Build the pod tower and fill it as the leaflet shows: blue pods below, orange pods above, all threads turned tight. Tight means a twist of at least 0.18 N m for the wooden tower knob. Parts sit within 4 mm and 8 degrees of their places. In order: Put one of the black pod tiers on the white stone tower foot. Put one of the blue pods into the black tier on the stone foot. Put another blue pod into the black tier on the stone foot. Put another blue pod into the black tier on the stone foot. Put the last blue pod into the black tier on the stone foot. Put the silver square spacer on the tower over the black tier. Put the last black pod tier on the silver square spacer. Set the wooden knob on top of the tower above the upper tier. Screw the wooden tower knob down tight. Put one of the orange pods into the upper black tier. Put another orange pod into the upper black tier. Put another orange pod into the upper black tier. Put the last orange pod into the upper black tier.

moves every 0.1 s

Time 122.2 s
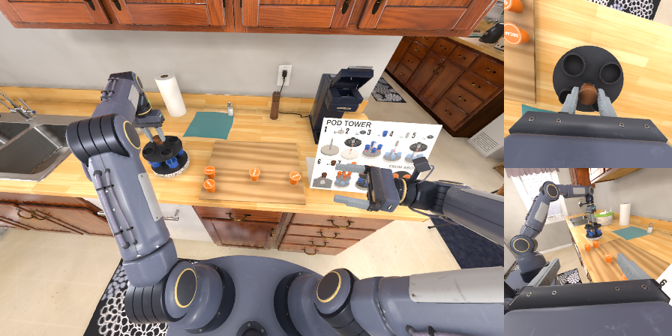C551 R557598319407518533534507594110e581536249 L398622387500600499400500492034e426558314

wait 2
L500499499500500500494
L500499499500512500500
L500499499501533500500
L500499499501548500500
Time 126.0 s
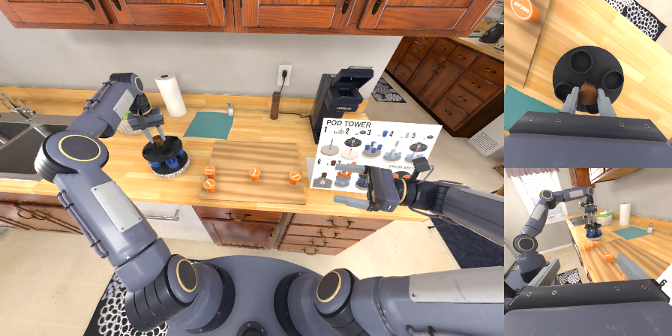C551 R557598319407518533534507594110e581536249 L398622387500600500407500462034e406565309

L500498499500499500509
hold
hold
L500499499500497500500
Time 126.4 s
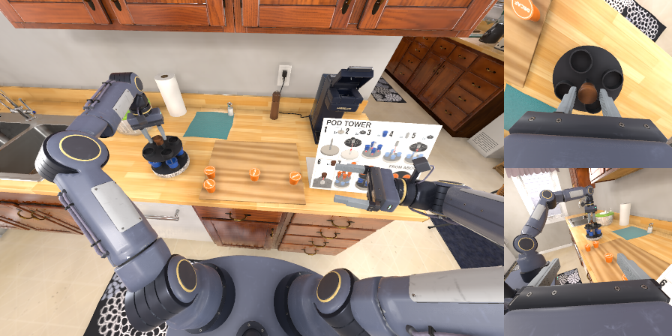C551 R557598319407518533534507594110e581536249 L398622387500600499408500461043e406565309

L500499499500478500500
L501500499500458500500
L501499499501447500500
L500499499501444500500
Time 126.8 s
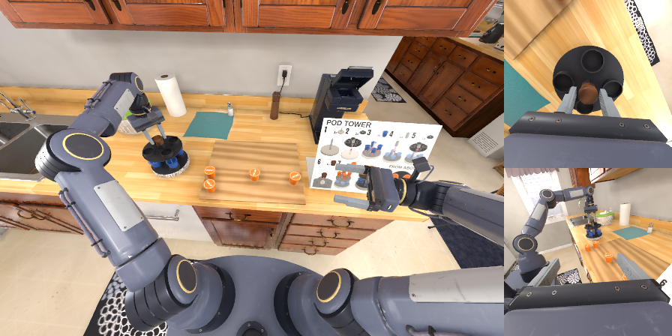C551 R557598319407518533534507594110e581536249 L398622387500600500438500421043e408564309

L500499498500446500500
L500500499500445500500e504500502
L500499499500445500500
L500499499500445499500
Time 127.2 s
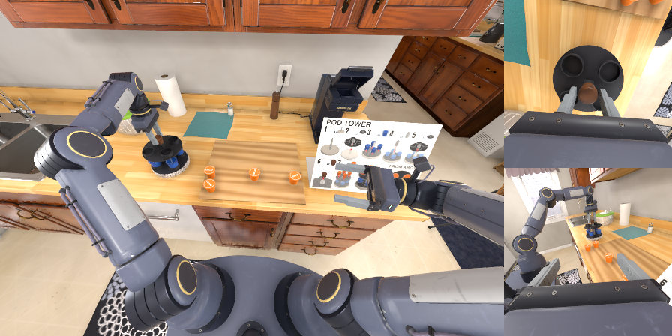C551 R557598319407518533534507594110e580536249 L398622387500600500512500401043e410563309

L501499499500445499500
L500499499500444500500
L500499499500445500500
L500499499500445500500
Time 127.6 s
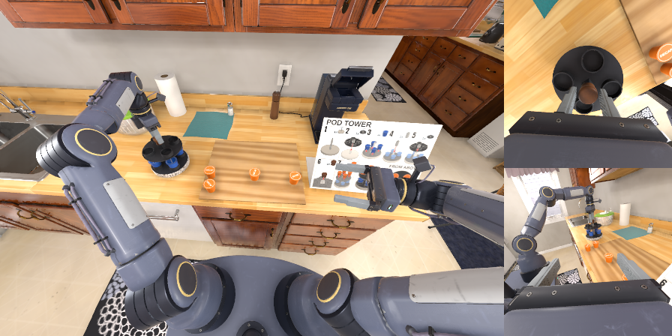C551 R557598319407518533534507594110e580536249 L398622387500600500580500440043e413561310

L500499498500445500500
L500499499500446500500
L500499499500445500500
L501500499500445500500
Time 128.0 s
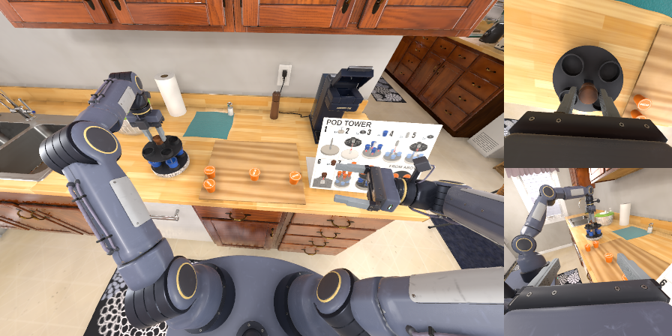C551 R557598319407518533534507594110e580536249 L398622387500600500599500514043e415560310

L500499498500444500500
L500499498501444499500
L500499499501446500500
L501499499500446500500e504500502
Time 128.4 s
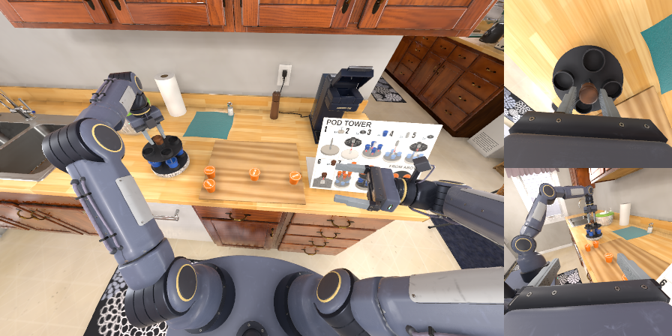C551 R557598319407518533534507594110e580536249 L398622387500600500567500574043e418559311

L501500499500444500500
L500500499500444499500
L500499499500445499500
L500499499500446500500
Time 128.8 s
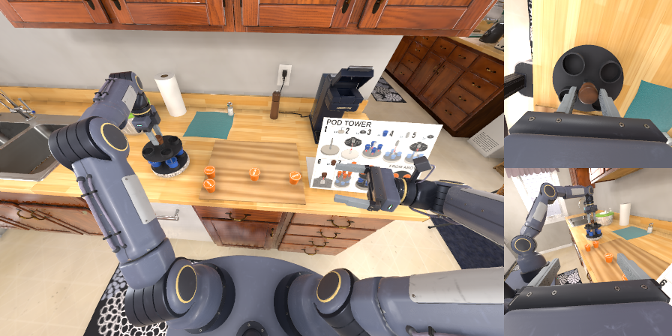C551 R557598319407518533534507594110e580536249 L398622387500600500482500598043e420558312

L500499499500446500500
L500499499500445500500
L500499499500446500500
L500499499500445500500
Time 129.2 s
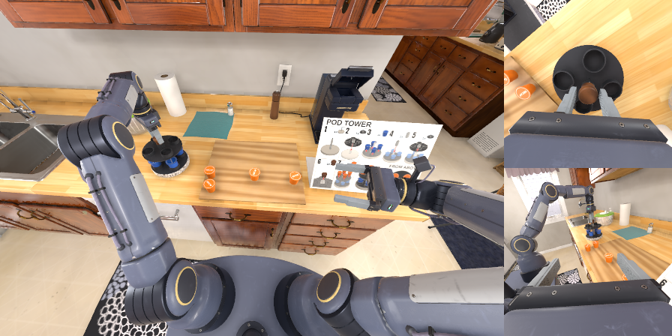C551 R557598319407518533534507594110e580536249 L398621387500600500418500557043e424558313

L500499499500444500500
L500499499500448500500
L500500499500466500500
hold
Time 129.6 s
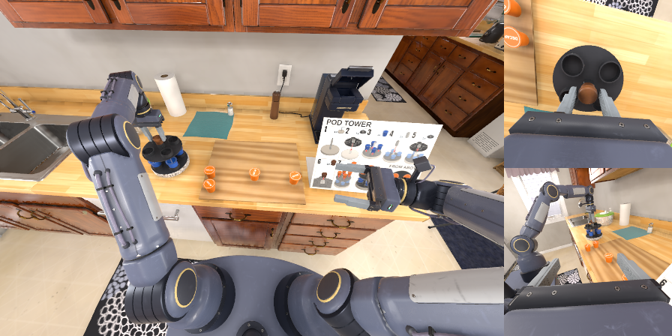C551 R557598319407518533534507594110e580536249 L398621387500600500400500493043e426558314

hold
L500499498
hold
L500499499500500501486
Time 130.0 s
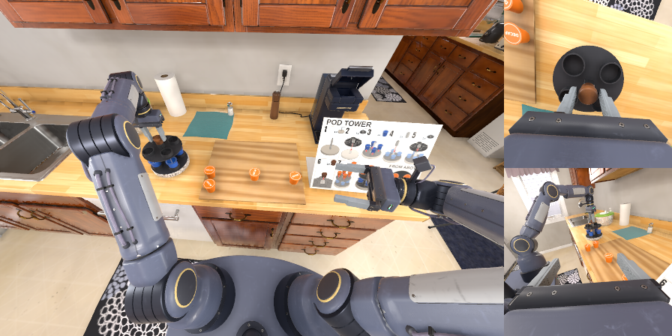C551 R557598319407518533534507594110e580536249 L398622387500600500400500492043e426558314

L500499499
hold
hold
hold
